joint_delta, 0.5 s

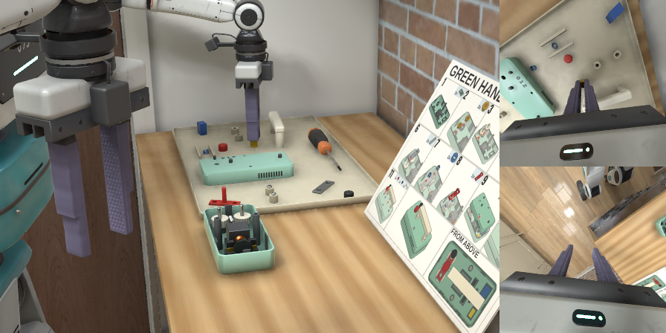R joints 148 74 -123 124 -65 101 -101, 323 -330 236, 0 0 -100, 52 85 0, 49. L joints 105 79 -119 78 96 -77 -7, 421 571 34, 0 0 -100, 9 100 0, 9. Torso joints 383. Base. Camera 529 -1031 574, -7 93 -36, 100 6 -3

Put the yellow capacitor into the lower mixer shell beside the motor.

R500500500500500500499500 L565512563557478375557491 B500500500
